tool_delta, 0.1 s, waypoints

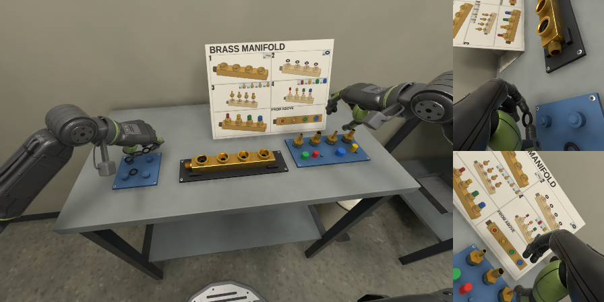R 313 320 419, 7 94 33, -39 -28 88, 44, tips 15 17 124, 24 76 125, 6 77 125, -10 41 66, -21 39 60. L -242 421 385, -20 94 29, -82 -1 -57, 10, tips 17 -28 106, 18 -63 108, 6 -43 69, -10 -40 61, -21 -40 56. Base. Head -7 47. Camera 1346, 0 74 68, 100 0 0

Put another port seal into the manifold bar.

R500500500500500500501t500500500i500500500m500500500r500499500l501500500 L561407445505501513497t500498499i500504498m500500501r500500500l500500500 B500500500 E496498
